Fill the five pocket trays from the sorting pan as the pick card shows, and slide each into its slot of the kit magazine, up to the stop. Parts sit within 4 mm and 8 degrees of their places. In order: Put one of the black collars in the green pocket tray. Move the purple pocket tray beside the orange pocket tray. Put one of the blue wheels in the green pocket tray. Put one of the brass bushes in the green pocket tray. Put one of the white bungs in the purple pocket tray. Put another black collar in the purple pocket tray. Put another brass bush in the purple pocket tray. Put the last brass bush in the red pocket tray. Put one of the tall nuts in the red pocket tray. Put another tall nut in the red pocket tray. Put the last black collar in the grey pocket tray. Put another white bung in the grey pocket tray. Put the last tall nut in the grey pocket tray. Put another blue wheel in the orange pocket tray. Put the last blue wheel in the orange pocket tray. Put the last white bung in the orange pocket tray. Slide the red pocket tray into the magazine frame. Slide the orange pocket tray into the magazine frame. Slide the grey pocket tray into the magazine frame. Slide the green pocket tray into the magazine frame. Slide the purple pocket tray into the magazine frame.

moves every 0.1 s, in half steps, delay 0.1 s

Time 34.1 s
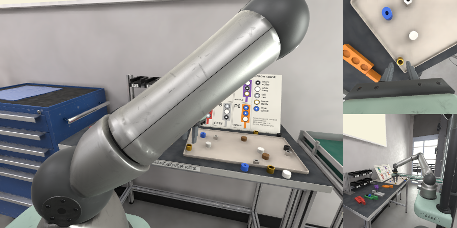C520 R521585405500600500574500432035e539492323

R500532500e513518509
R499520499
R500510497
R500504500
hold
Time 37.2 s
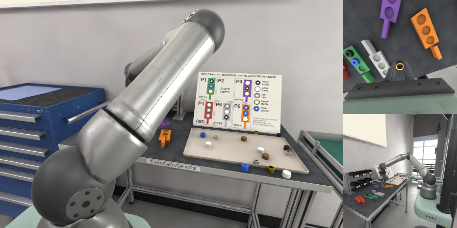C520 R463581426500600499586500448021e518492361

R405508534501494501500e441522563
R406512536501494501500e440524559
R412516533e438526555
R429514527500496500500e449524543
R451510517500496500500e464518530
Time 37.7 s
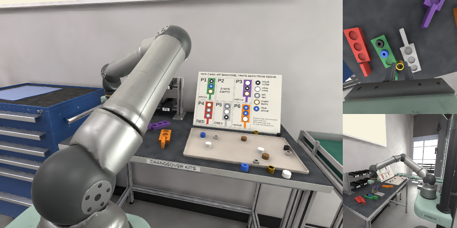C520 R437584436500600500588500453021e501499378

R475504509
R492502503
hold
hold
R501516501
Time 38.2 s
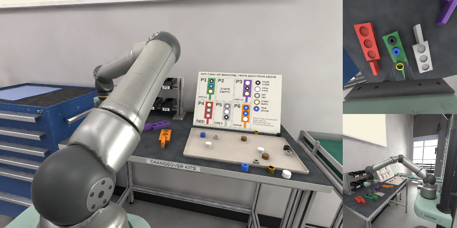C520 R431585439500600500589500454021e496501382

R501530501
R500528500
R500516500
R500510500
R500506500500500500515
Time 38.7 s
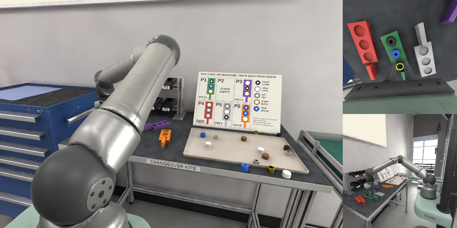C520 R431590439500600500589500454021e496503383

R501500499500500500512
hold
R500500500
R500496500
R503474500
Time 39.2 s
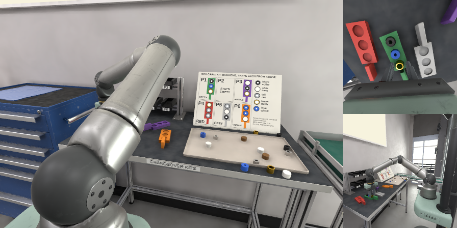C520 R431591439500600500589500454033e496504383

R511452497
R545454490503506500500e533470465
R581466480504510498500e555468450
R602482475503512497500e560468441
R602494475503512497511e559472440
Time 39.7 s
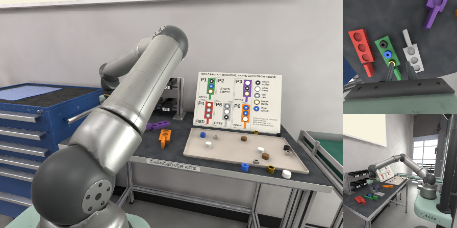C520 R441582436501600502587500451033e503497376

R605500475504512498500e557476439
R607500474503512497500e553478437
R604500474503512497500e547482437
R605500475504512496500e543484436
R607500474504512496500e540486436
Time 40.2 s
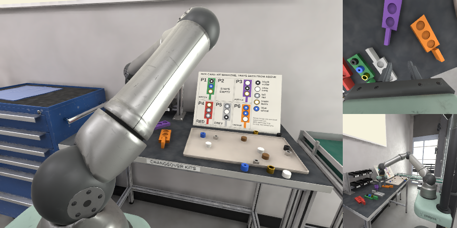C520 R470581429503600505581500441044e518490358

R605500475503512497500e536488438
R605500475503512497500e532490439
R607500474504514496500e530492441
R604500474504512496500
R605502475503512497500
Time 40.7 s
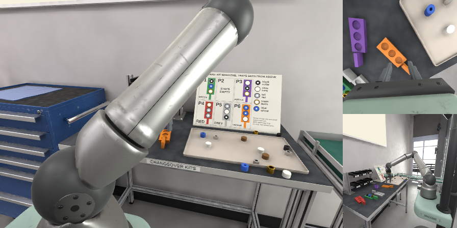C520 R499581422507599508573500432044e528487341

R605504475501512496500
R605506475503512494500e524506454
R602512475504512496500
R600516475503512497500
R581514480503510497500
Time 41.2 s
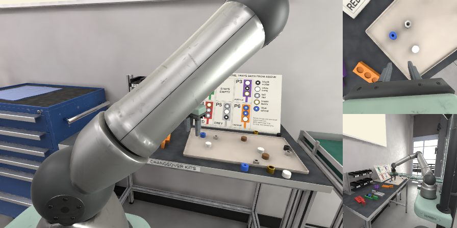C520 R528582415512599510565500424044e535488327

R556512487503508497500
R528506493
R510502498
hold
hold
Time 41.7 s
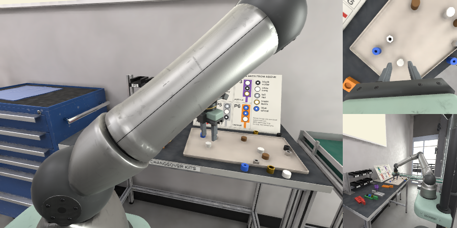C520 R542585412514598511560500420044e538490323

R499520499
R499540499e512520511
R500536500
R500522500
R499510501
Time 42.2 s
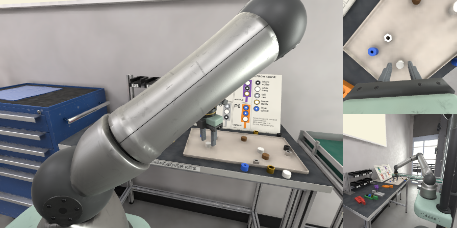C520 R542591412514598511560500420044e539493325

hold
hold
R501500499500500500460
R500500500500500500460
R500500500500500500465
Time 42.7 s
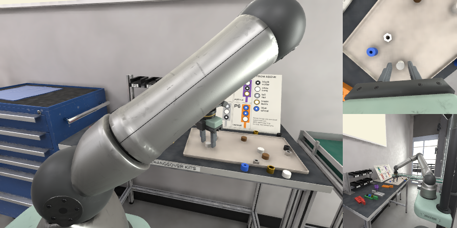C520 R542592412514598511560500420035e540493325

hold
R500496500
R499476501
R495456506
R485448516
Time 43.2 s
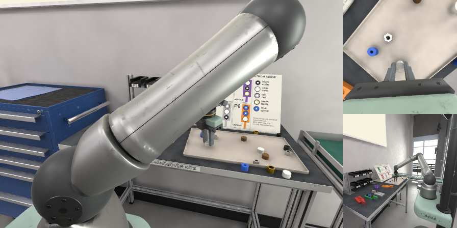C520 R541590412514598511560500420023e539492325

R478454526
R484472520
hold
hold
hold
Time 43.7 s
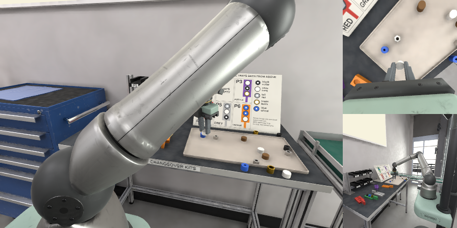C520 R538581416514598511560500420023e535489326

R484500518e502508518
R467500538
R450502560
R439500571
R433500577
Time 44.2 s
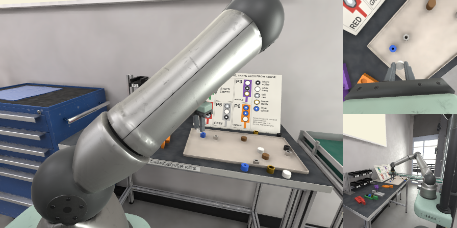C520 R531581424514598511560500420023e535491334

R435500579e477524577
R435500579e474528577
R433502580e469528578
R433504577e462528576
R435506576e459534576
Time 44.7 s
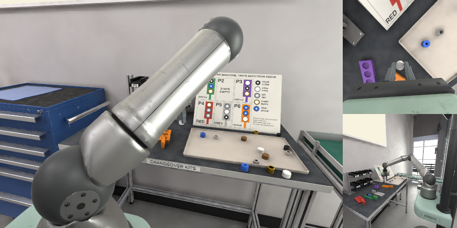C520 R513581446514599510560500420023e527497356

R433510577
R439514574
R452512557
R469508536
R485504519
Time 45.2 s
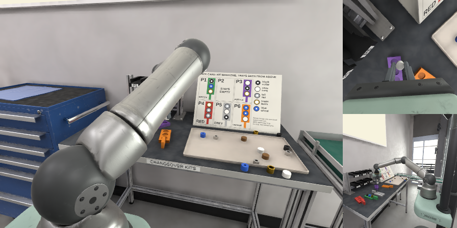C520 R496584465514599510560500420023e515506375

R492502509
hold
hold
hold
R500520500
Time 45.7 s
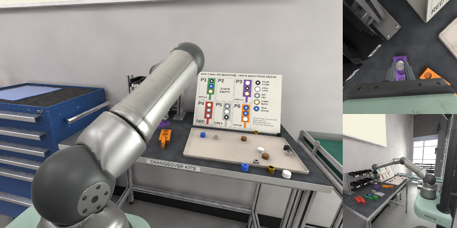C520 R494585468514598511560500420023e513508377

R501538501
R501534501
R500520500
R500510500
R500506500500500500515
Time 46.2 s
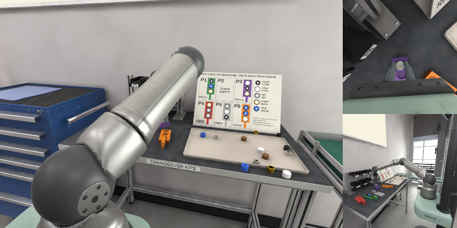C520 R494591468514598511560500420023e513510378

R500502500500500500513
hold
hold
R500496500
R503474500e503494494
R513450498e504482487
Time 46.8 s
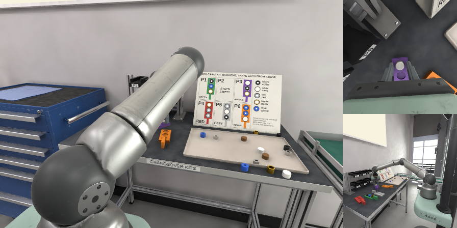C520 R494592468514598511560500420036e513511379

R545448490503502497500e516474474
R580462482504502493500e530474462
R601480477505502491500e540480458
R605494478505502491507e540486458
R607500476505502491500e538492459
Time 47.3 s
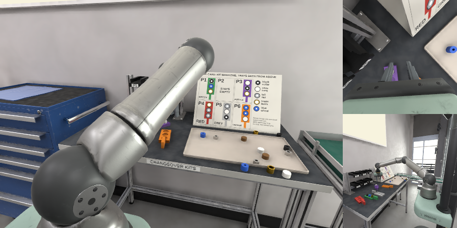C520 R510581465519597513559500419036e519505371

R607500476505502491500e537494458
R608500475507502493500e535496459
R608500475508504491500e533496462
R608500475507504490500e530500465
R605500478505502491500e529504466
